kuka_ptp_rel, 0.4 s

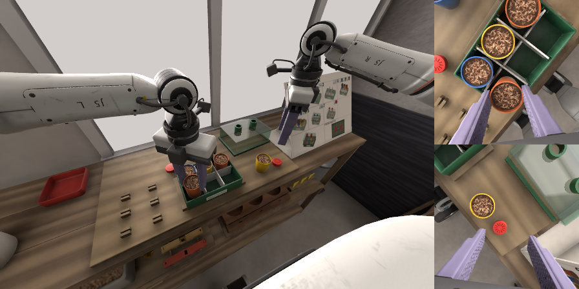R joints 112 71 -95 103 -80 103 -15, 418 -388 950, 0 0 -100, 74 -67 0, 70. L joints 107 2 -98 89 -73 83 42, 393 -63 894, 0 0 -100, -67 -74 0, 50. Torso joints 268. Base. Camera 147 -33 1245, 69 -29 -66, -39 -92 0

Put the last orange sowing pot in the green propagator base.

L: PTP_REL {A1 -1.41, A2 -0.24, A3 -1.23, A4 0.20, A5 -1.29, A6 -1.33, A7 0.25}
L: GRIP(70.2)
